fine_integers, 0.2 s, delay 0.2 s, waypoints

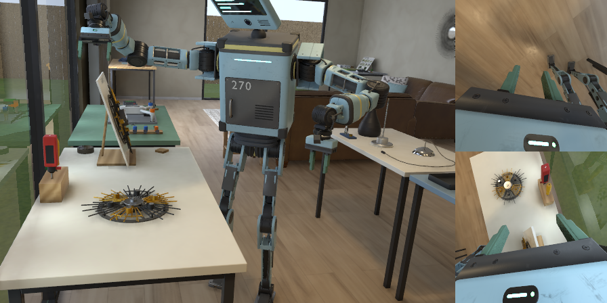R 516 -554 478, 51 24 -83, 42 -91 0, 98. L 418 363 112, 0 1 -100, -36 -93 -1, 45. Base. Camera 2025 469 598, -92 -27 -27, -30 95 5
51629,-55364,47841,-28205,-6234,-8700,9785,41781,36285,11219,-30841,5696,12,4533,0,0,0

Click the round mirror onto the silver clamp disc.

51794,-55275,47755,-28208,-6238,-8700,9785,41826,36307,11147,-30841,5697,28,4533,-14186,-7867,832
